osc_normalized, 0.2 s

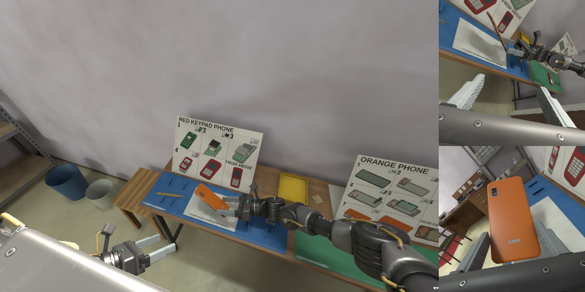R 473 129 78, -12 96 -24, 91 1 -41, 74. L 244 241 197, 72 -53 -45, -22 -78 58, 88. Camera 129 27 775, 68 23 -70, 32 -95 0

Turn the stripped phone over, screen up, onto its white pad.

[-0.020, 0.007, 0.031, 0.106, 0.185, -0.024, -0.16, -0.029, -0.029, 0.024, -0.163, 0.010, 0.139, -0.60]
